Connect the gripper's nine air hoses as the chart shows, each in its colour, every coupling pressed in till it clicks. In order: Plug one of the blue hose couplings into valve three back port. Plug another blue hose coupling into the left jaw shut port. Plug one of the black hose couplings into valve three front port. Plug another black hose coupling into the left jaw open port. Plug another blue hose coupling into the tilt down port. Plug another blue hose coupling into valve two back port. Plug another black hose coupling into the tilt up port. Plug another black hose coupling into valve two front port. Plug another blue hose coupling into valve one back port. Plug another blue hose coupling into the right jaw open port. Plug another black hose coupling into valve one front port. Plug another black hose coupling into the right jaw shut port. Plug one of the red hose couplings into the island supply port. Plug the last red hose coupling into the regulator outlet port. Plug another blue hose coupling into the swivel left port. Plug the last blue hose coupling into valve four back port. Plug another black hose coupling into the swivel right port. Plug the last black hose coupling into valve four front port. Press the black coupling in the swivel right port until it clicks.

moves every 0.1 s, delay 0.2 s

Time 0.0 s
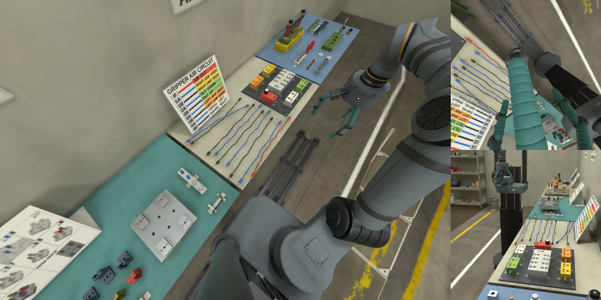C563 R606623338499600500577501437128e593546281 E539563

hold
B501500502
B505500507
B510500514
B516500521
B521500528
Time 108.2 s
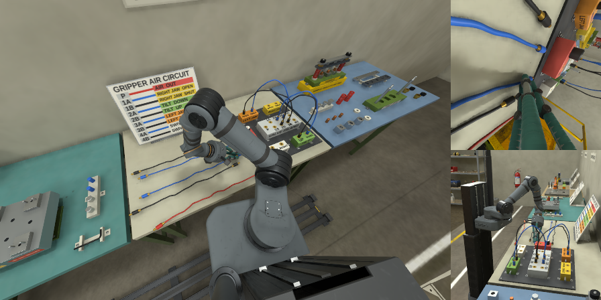C555 R518673358567567532493463592013e488569326 E487555

hold
hold
hold
R503492503501501502500
R508483505502503505500
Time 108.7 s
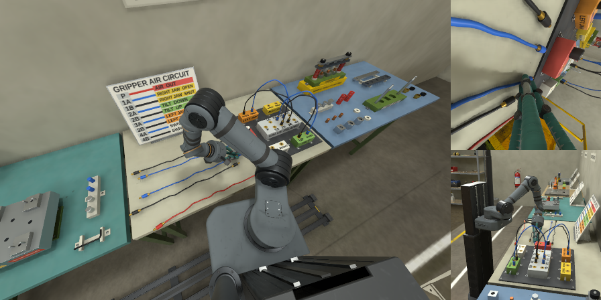C555 R518673358567567532493463592012e489569327 E487555

R517475505501507509500
R526470504501511511500
R535470500500515514500
R542474495499517516500
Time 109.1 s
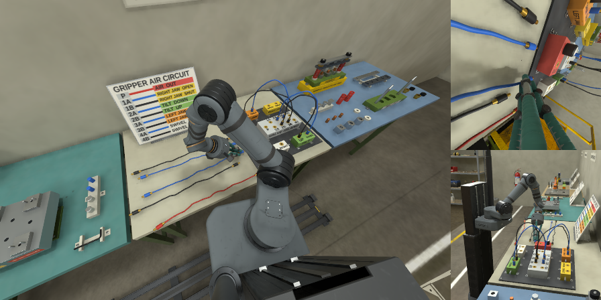C555 R521666360563572530500461592012e499561326 E487555

R545476492498518518500
R545476493498518518500
R541479500500518518500
R536482506502519518500
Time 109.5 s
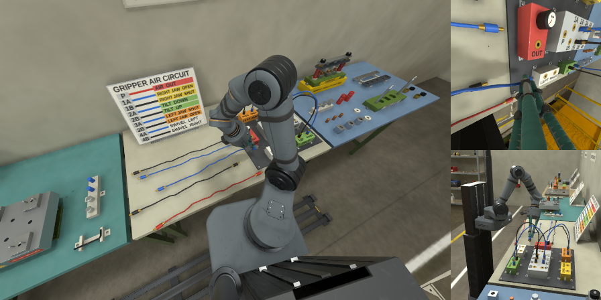C555 R538655358549586516531466589012e531546321 E487555

R531486512504519518500
R528489517506518517500
R523491522508518517500
R519493526510518517500
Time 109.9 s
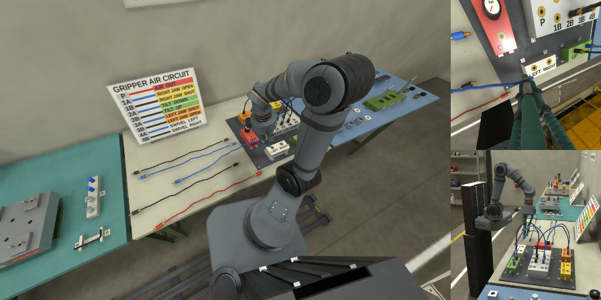C555 R554647359525596507563478575012e555542310 E487555

R517495529511518516500
R514497530511518516500
R512498532512518516500
R510498534513518516500
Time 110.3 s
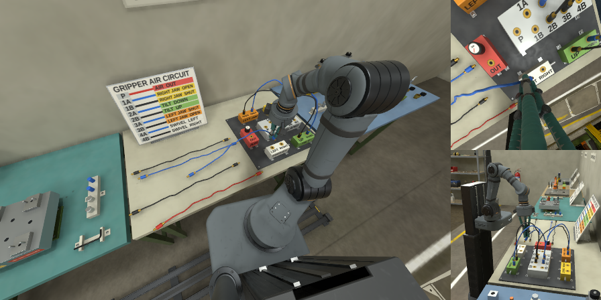C555 R562644370503599516584489552012e565542307 E487555

R509499534513518516500
R509499534513518516500
R510499535513518516500
R509500535513518515500
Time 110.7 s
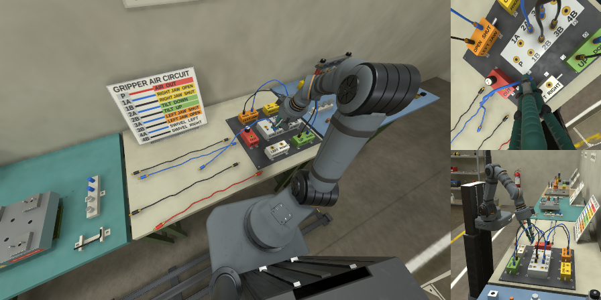C555 R567643385487593534596504527012e572544309 E487555

R506505536512517515500
R502510534510515513500
R498513527507510510500
R494512519504505506500
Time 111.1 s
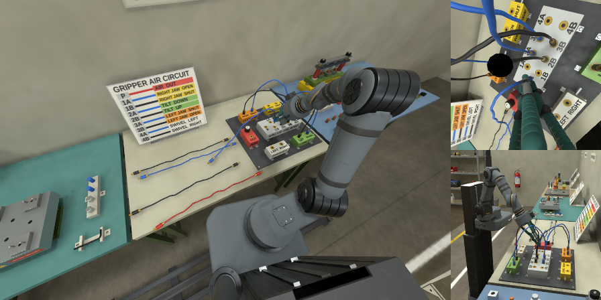C555 R571644400479581555597523502012e579548313 E487555

R494507510502502503500
hold
hold
R498501499
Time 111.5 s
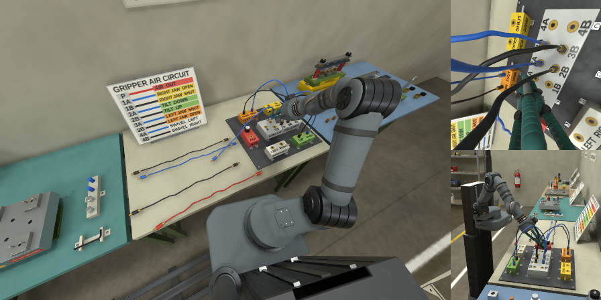C555 R571648409478575563594533494012e581555318 E487555

hold
hold
hold
R499500500500500501500
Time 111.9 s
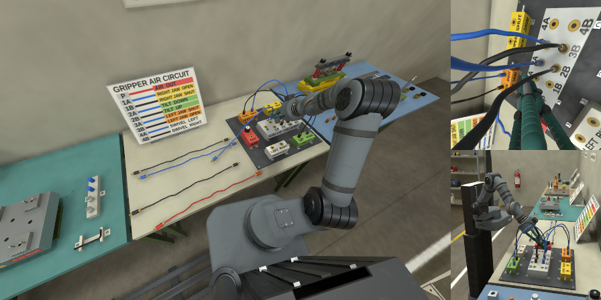C555 R571648409478575563594533494012e581556318 E487555

hold
hold
R500500499
hold
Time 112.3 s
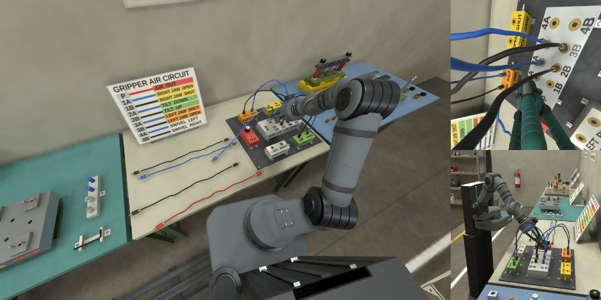C555 R570648409477574563594533494012e581556318 E487555

R500500500
R500501499
R500504497499500501500
R501506496
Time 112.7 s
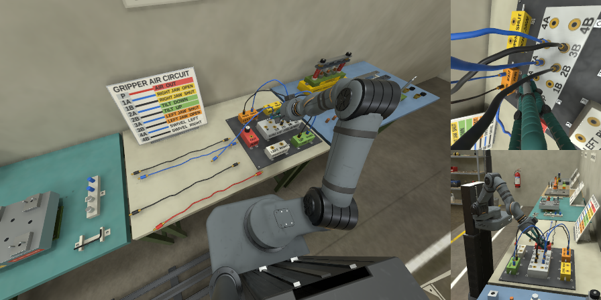C555 R570648409477574563594534494012e581556318 E487555

R501506497500500501500
R500505499
R500506500
R500507500
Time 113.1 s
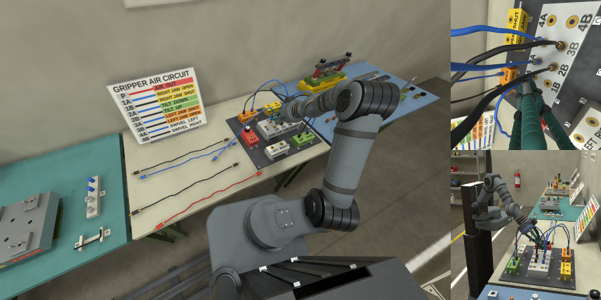C555 R571650408476575562594534494012e582557318 E487555

R500507500
R500508499
hold
hold
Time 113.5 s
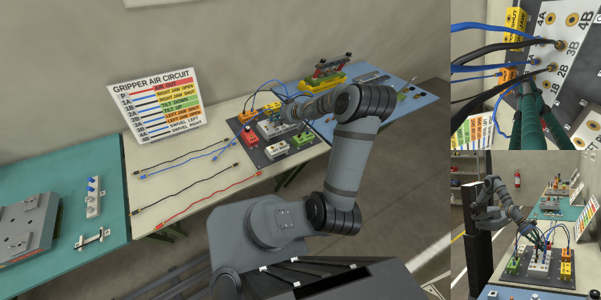C555 R571652408476574563594535495012e582559318 E487555

hold
R499506500
R499509500
R499513501498500500500
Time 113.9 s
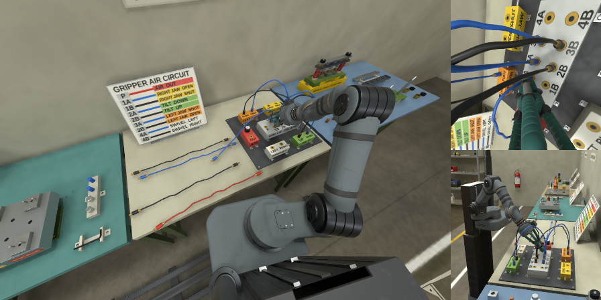C555 R571653408476574563594535495012e582560318 E487555

R499515501
R499515501
R499510500
R499506499498500499500
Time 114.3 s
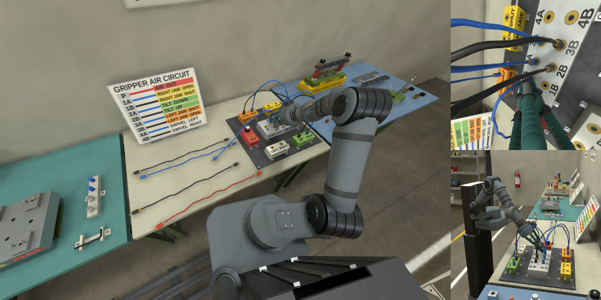C555 R571655409476574563593535494012e583561320 E487555

R500503498
R500502498
hold
hold
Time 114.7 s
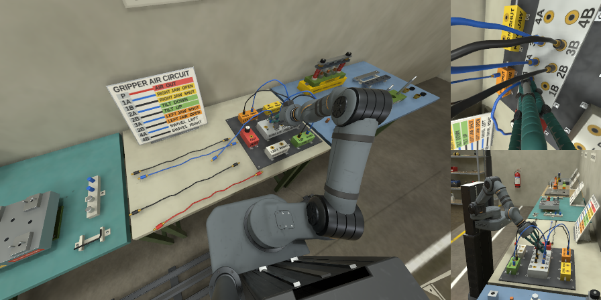C555 R571655408476574563594535494012e582561318 E487555

R500500499
R500499499
R500498499
hold
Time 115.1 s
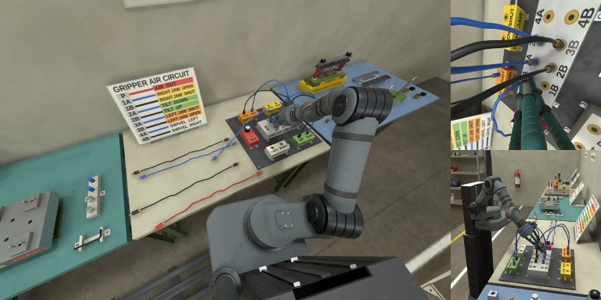C555 R571655408477574563594535494012e582561319 E487555

hold
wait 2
R500498499501500500513
hold
hold
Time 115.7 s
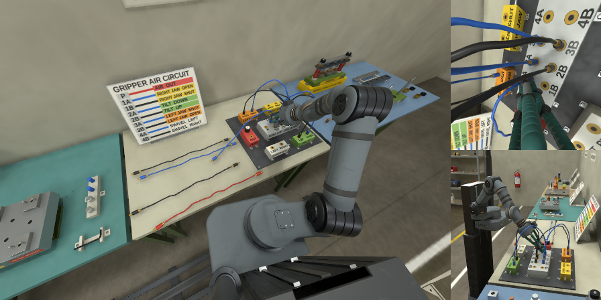C555 R571655408477575562594534494012e582560319 E487555

hold
hold
hold
R501496496499500501500
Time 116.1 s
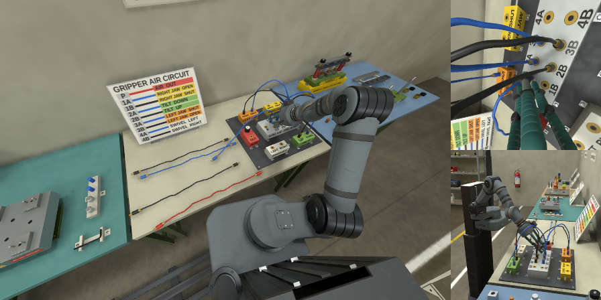C555 R571654408477574563594534494025e582560318 E487555

R503490491497501501500
R503484483493504502500
R499480474489506503500
R489485466485508505500
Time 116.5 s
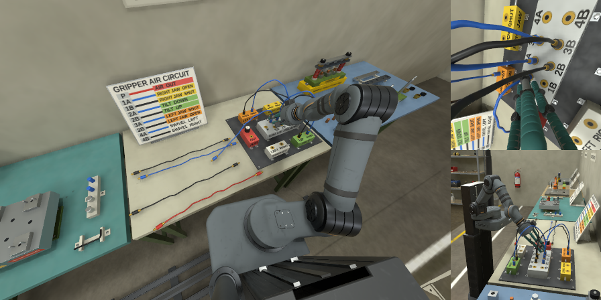C555 R571653407476575562594535494025e582558317 E487555

R477495459481511507500
R470503456478513508500e478486493
R467507456476514508500e480491496
R465508458476513508500
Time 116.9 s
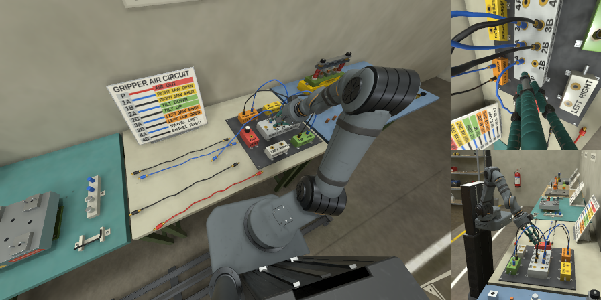C555 R567646392477584548589539475025e576546312 E487555

R462508462476513508500
R459509468475513507500
R456509475475512506500
R453509483474511505500
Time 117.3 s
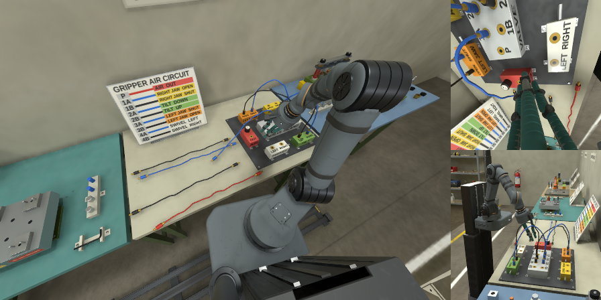C555 R552649374473593523576536445025e568543312 E487555

R450509490474511505500
R448509497474511504500
R447509502475510503500
R447510505476509503500
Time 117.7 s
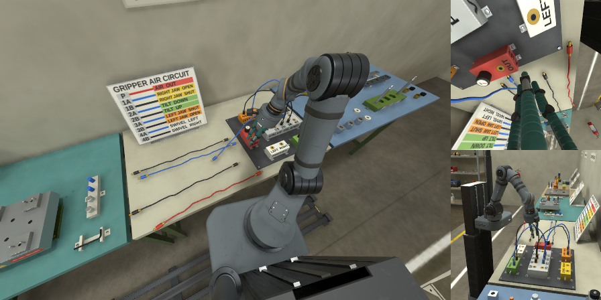C555 R532652367466594492562516423025e559546327 E487555

R448512504476509503500
R455515500476510504500
R463520494478510504500
R474520491483509504500
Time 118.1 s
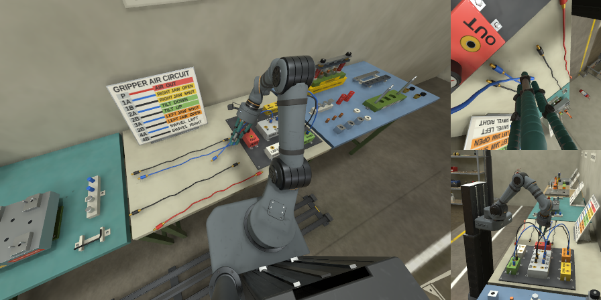C555 R510656368460584463550486415025e546558349 E487555

R484517491488507503500
R492511493493505502500
R497505497
R499501499500501501500
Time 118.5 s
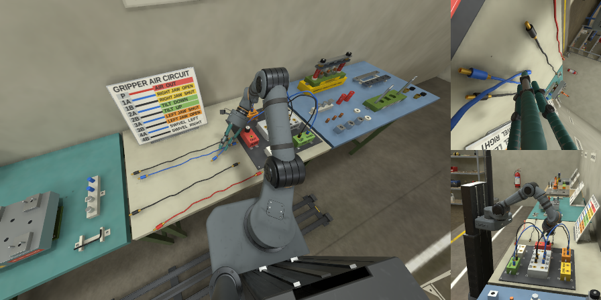C555 R497664365451569447541464416025e541573363 E487555

hold
hold
hold
hold
